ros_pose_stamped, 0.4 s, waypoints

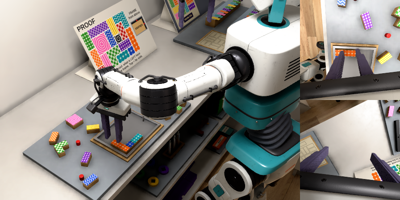R 498 -82 263, 1 1 -100, 26 97 1, 128. L 270 507 94, 0 -1 -100, 88 47 0, 34. Base. Camera -518 945 992, 61 -47 -63, -61 -79 0
right_pose: {position: {x: 0.4978, y: -0.0824, z: 0.2630}, orientation: {x: 0.131, y: 0.991, z: 0.004, w: 0.006}}
right_gripper: {position: 0.1280}
left_pose: {position: {x: 0.2704, y: 0.5069, z: 0.0940}, orientation: {x: 0.516, y: 0.857, z: -0.001, w: 0.004}}
left_gripper: {position: 0.0343}
base: {forward: 0.0000, left: 0.0000, turn_left: 0.000}

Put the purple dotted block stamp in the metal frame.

right_pose: {position: {x: 0.4980, y: -0.0823, z: 0.2629}, orientation: {x: 0.132, y: 0.991, z: 0.004, w: 0.006}}
left_pose: {position: {x: 0.2911, y: 0.6133, z: 0.0770}, orientation: {x: 0.408, y: 0.913, z: -0.001, w: 0.000}}
